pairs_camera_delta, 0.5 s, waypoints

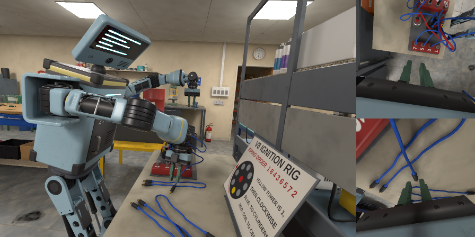R -17 275 790, -18 98 -12, 90 11 -42, 21. L 95 -94 1253, -8 99 -10, -99 -7 13, 21. Base. Camera 455, 5 -99 -16

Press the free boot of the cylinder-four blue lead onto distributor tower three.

R: position x=-3 y=+33 z=+3 rotation rx=-9.3 ry=-2.1 rz=+4.5 | L: position x=+0 y=+0 z=+0 | base forward=+0 left=+0 turn_left=+0.0
